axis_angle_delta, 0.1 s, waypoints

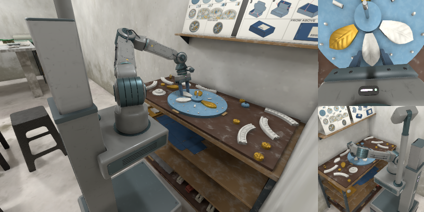R 525 109 49, 1 -30 -95, -100 -3 0, 54. Base. Camera -199 -502 458, 55 68 -49, 78 -62 2

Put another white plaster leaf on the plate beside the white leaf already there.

position: 0.0 0.0 -0.2; rotation: 0.16 0.71 -0.69 0.2; gripper: 4.4
base: 0.0 0.0 0.0
